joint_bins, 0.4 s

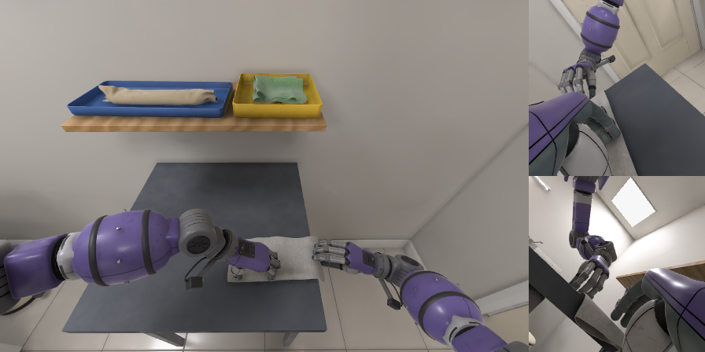R joints 38 31 -26 48 143 -89 -133, 407 -159 -8, 26 84 -47, 0 49 87, 40, tips 15 20 124, 21 75 126, 4 74 125, -12 75 122. L joints 75 43 -85 111 69 -45 -25, 357 24 16, 0 0 -100, -4 100 0, 62, tips 15 -8 125, 21 -85 125, 4 -85 125, -13 -86 121. Torso joints 435. Base. Head 0 45. Camera 166 0 561, 71 0 -70, 0 -100 0

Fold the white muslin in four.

123 126 129 141 126 138 131 106 128 128 128 128 128 128 128 128 128 128 128 128 128 128 128 128 128 128 128 167 128 128 128 128 128 128 128 128 128 128 128 128 128 128 128 128 128 128
